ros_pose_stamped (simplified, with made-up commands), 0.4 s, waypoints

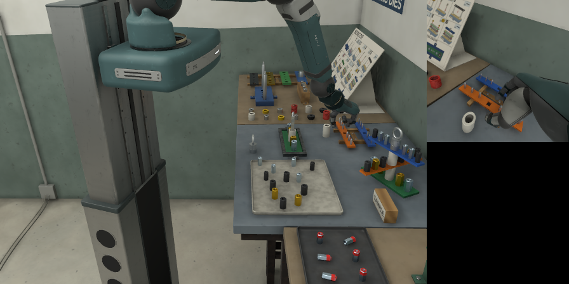R 445 545 64, -17 36 -92, 92 40 -1, 21, tips 15 21 124, 16 72 126, 6 43 74. Base. Camera 507 -787 662, -34 82 -46, 93 36 -4
pose: {position: {x: 0.4455, y: 0.5452, z: 0.0639}, orientation: {x: -0.536, y: -0.819, z: -0.109, w: 0.174}}
gripper: {position: 0.0214}
thumb: {thumb_x: 0.0153, thumb_y: 0.0212, thumb_z: 0.1241}
index: {index_x: 0.0156, index_y: 0.0719, index_z: 0.1257}
middle: {middle_x: 0.0059, middle_y: 0.0432, middle_z: 0.0737}
base: {forward: 0.0000, left: 0.0000, turn_left: 0.000}

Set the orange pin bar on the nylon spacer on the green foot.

pose: {position: {x: 0.4591, y: 0.5675, z: 0.0381}, orientation: {x: -0.535, y: -0.818, z: -0.116, w: 0.177}}
gripper: {position: 0.0215}
thumb: {thumb_x: 0.0154, thumb_y: 0.0215, thumb_z: 0.1242}
index: {index_x: 0.0155, index_y: 0.0716, index_z: 0.1257}
